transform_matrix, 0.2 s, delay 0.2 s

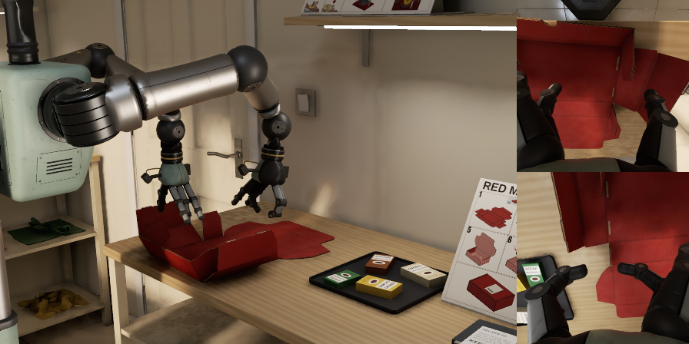R 584 -164 144, -20 3 -98, 6 100 2, 41, tips 0 -31 129, 23 103 129, 0 28 131, -23 103 129. L 467 78 124, 0 3 -100, 6 100 3, 126, tips 0 75 145, 23 -103 129, 0 -71 147, -23 -103 129. Base. Camera -554 -1476 685, 63 74 -24, 75 -66 -3
right matrix: -0.978 0.063 -0.200 0.584 0.058 0.998 0.028 -0.164 0.201 0.016 -0.979 0.144; gripper: 0.041; thumb: 0.000 -0.031 0.129; index: 0.023 0.103 0.129; middle: 0.000 0.028 0.131; ring: -0.023 0.103 0.129
left matrix: -0.998 0.062 -0.001 0.467 0.062 0.998 0.030 0.078 0.003 0.030 -1.000 0.124; gripper: 0.126; thumb: 0.000 0.075 0.145; index: 0.023 -0.103 0.129; middle: 0.000 -0.071 0.147; ring: -0.023 -0.103 0.129
base: 0.000 0.000 0.000

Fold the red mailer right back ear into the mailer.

right matrix: -0.969 0.059 -0.240 0.622 0.051 0.998 0.038 -0.141 0.242 0.024 -0.970 0.108; gripper: 0.040; thumb: 0.000 -0.030 0.129; middle: 0.000 0.027 0.130; ring: -0.023 0.102 0.130
left matrix: -0.998 0.063 0.000 0.453 0.063 0.998 0.028 0.035 0.002 0.028 -1.000 0.061; thumb: 0.000 0.075 0.144; middle: 0.000 -0.073 0.147; ring: -0.023 -0.102 0.130
